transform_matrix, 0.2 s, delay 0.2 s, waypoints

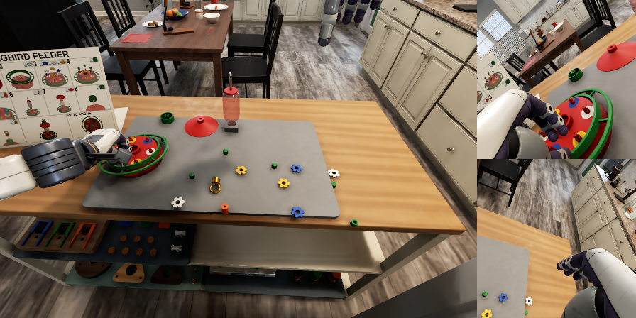R 499 -120 444, 0 0 -100, 91 -42 0, 96, tips 15 -12 123, 21 106 124, 4 106 125, -13 107 122, -28 104 102. L 537 333 108, 31 4 -95, -94 -11 -31, 13, tips 15 -33 124, 24 -61 126, 6 -61 125, -10 -40 66, -21 -39 60. Base. Head 2 46. Camera 130 4 540, 69 3 -72, 4 -100 0
right matrix: 0.419 0.908 0.000 0.499 0.908 -0.419 -0.002 -0.120 -0.002 0.001 -1.000 0.444; gripper: 0.096; thumb: 0.015 -0.012 0.123; index: 0.021 0.106 0.124; middle: 0.004 0.106 0.125; ring: -0.013 0.107 0.122; little: -0.028 0.104 0.102
left matrix: 0.114 -0.944 0.309 0.537 -0.993 -0.108 0.037 0.333 -0.001 -0.311 -0.950 0.108; gripper: 0.013; thumb: 0.015 -0.033 0.124; index: 0.024 -0.061 0.126; middle: 0.006 -0.061 0.125; ring: -0.010 -0.040 0.066; little: -0.021 -0.039 0.060
base: 0.000 0.000 0.000
head: 0.042 0.806

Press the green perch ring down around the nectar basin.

right matrix: 0.419 0.908 0.000 0.500 0.908 -0.419 -0.001 -0.120 -0.001 0.000 -1.000 0.444
left matrix: 0.515 -0.807 0.289 0.526 -0.857 -0.483 0.177 0.299 -0.003 -0.338 -0.941 0.098; gripper: 0.012; middle: 0.005 -0.061 0.126
base: -0.001 0.000 0.000
